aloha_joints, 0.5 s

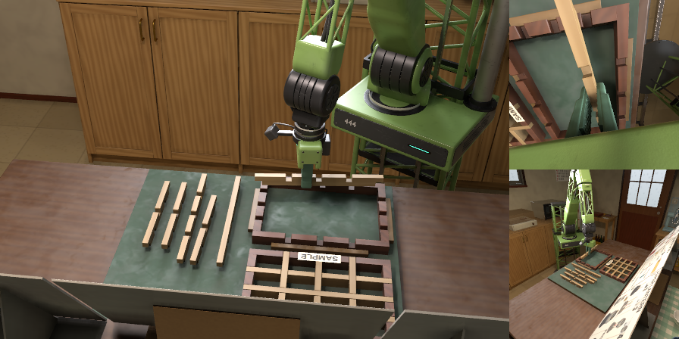R joints -4 26 140 0 14 58, 560 34 68, 0 0 -100, -80 -60 0, 11. Torso joints 566. Camera 1513 613 954, -64 -48 -60, -61 80 0
[-0.068, 0.456, 2.443, -0.005, 0.243, 1.005, 0.11, 0.566]

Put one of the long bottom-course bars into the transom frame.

[-0.098, 0.485, 2.484, -0.016, 0.173, 1.118, 0.00, 0.566]
